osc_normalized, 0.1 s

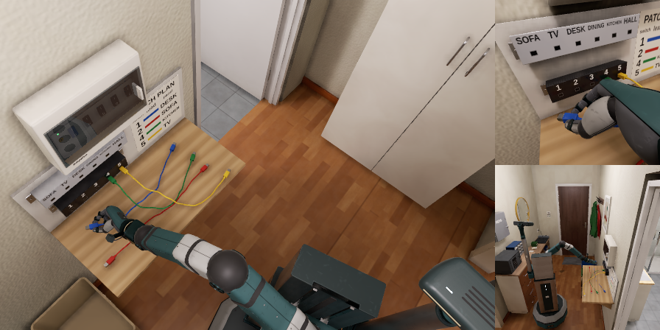R 14 -742 126, 48 -61 -63, -79 -61 0, 4, tips 17 33 124, 17 59 126, 6 45 63. Base. Camera 239 -218 1373, -47 -12 -87, -43 90 11

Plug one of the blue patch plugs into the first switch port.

[0.000, 0.000, 0.000, 0.000, 0.000, 0.000, 1.00, 0.000, 0.000, 0.000, 0.000, 0.000, 0.000, 0.000, 0.000, 0.000, 0.210, -0.004, -0.072]
